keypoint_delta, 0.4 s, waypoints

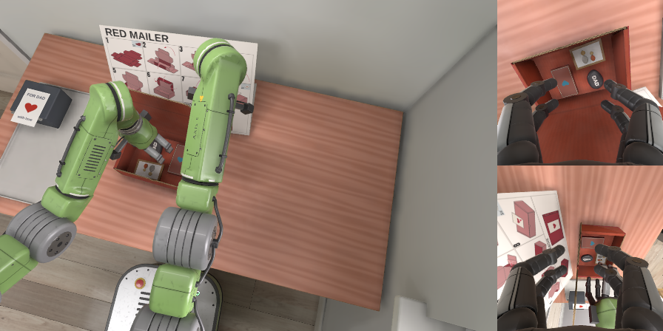R -97 748 347, -20 98 4, -18 0 -98, 45, tips 18 -30 147, 18 30 147, -18 30 146, -18 -30 146. L -263 846 313, 4 100 0, -83 3 55, 70, tips 19 43 146, 18 -43 147, -18 -43 146, -18 43 146. Base. Camera 981, 1 96 29, 100 -1 0

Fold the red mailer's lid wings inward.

R500500500500500496501500504t500500500i500500500m500500500r500500500 L494495502497501503499500491t500500500i500500500m500500500r500501500
